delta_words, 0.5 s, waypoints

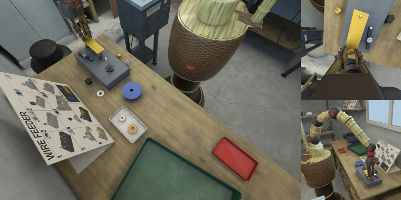R -342 543 650, -1 100 0, -45 0 -89, 23. Camera 1438, 2 90 44, 100 -2 0

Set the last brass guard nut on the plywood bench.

R right 1 near 2 ccw 1 open 11
